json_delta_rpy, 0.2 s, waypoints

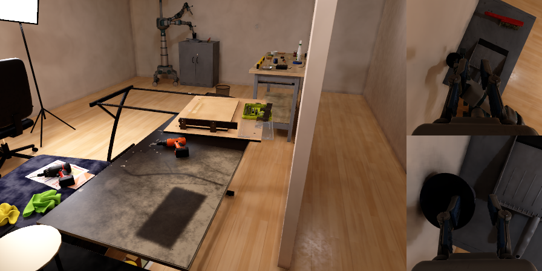R 645 152 146, 42 11 -90, 0 -99 -12, 45. L 612 88 522, 56 0 -83, 0 -100 0, 21. Base. Camera 594 -6119 654, 3 91 -42, 100 -4 0

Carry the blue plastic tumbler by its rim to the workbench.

{"right": {"position": {"x": 5.3, "y": 1.8, "z": -10.0}, "rotation": {"roll": 0.1, "pitch": -0.2, "yaw": 0.0}}, "left": {"position": {"x": -0.2, "y": 0.2, "z": 0.1}}}
